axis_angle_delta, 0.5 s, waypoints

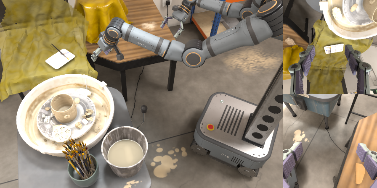R 569 -83 208, 28 69 -67, 92 -39 -1, 106. L 717 374 347, 48 -3 -88, 28 95 12, 64. Camera 106 1107 1231, 29 -55 -78, -88 -47 0

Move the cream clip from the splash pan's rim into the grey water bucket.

right position: 0.0 0.0 -9.3; rotation: 0.13 -0.98 -0.12 0.1
left position: 0.0 0.0 -9.3
